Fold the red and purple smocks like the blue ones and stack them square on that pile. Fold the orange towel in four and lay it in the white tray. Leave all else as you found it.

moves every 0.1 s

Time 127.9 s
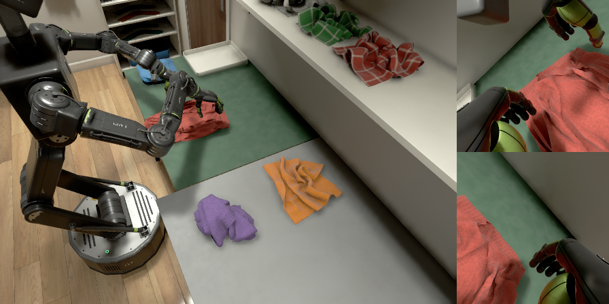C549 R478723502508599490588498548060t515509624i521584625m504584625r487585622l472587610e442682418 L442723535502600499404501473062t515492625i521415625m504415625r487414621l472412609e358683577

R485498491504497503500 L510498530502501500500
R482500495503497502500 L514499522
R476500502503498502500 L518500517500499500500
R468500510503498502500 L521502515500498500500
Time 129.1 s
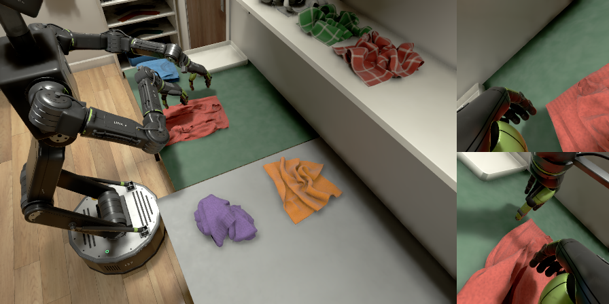C549 R437727521501600500584499554060t515509624i521584625m504584625r487585622l472587610e433693433 L467730557501600500406501465062t515492625i521415625m504415625r487414621l472412609e370681571

R475519520501502500500e484510523 L513517497501498499500
R479520518500502500500 L511517495
R484517514 L508514495
R489513509500501500500 L505510496500499500500
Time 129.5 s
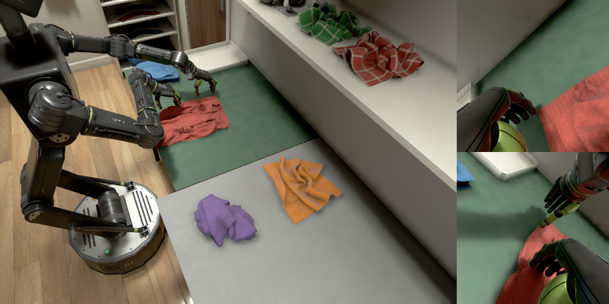C549 R428736530501600500585499552060t515509624i521584625m504584625r487585622l472587610e427697442 L472738556501600500407501463062t515492625i521415625m504415625r487414621l472412609e374683565

R494507505 L503505497
hold
R499499499
hold
L499499499
hold
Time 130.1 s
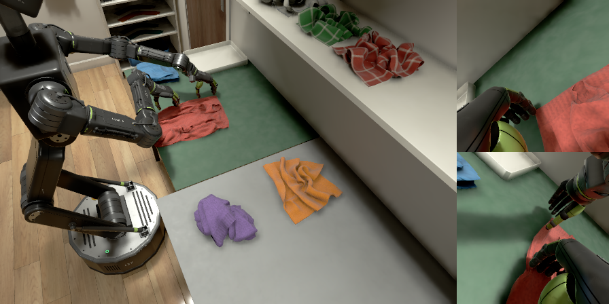C549 R426738531501600500586499551060t515509624i521584625m504584625r487585622l472587610e425697444 L473740555501600500407501463062t515492625i521415625m504415625r487414621l472412609e375684564

hold
R500499498
hold
hold
R500502499 L500501498
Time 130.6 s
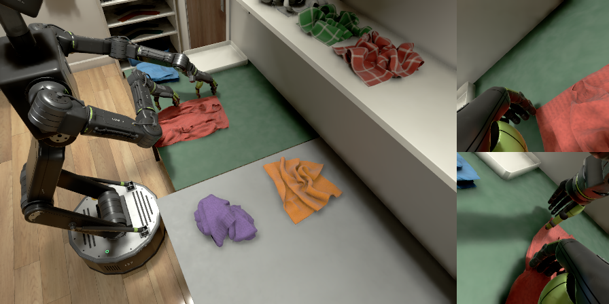C549 R426738531501600500586499551060t515509624i521584625m504584625r487585622l472587610e425697444 L473740555501600500407501463062t515492625i521415625m504415625r487414621l472412609e375684564

R501505499501501500500 L500504497
R502509499 L500507496501501500500
R502511499500502500500 L500509496
R501511499 L500509496500501500500
